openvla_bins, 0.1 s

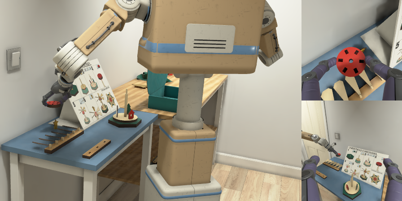R 159 -316 1993, -98 5 -18, -19 -25 95, 126, tips 0 -74 146, 0 74 147. L -422 9 1797, -46 57 68, 78 -11 62, 53, tips 0 33 145, 0 -36 146. Base. Camera 1467, 7 -96 -27

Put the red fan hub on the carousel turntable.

128 128 128 128 128 128 255 128 128 128 128 128 128 136 119 132 128 143 132 76 128 128 128 128 128 128 128 128 128
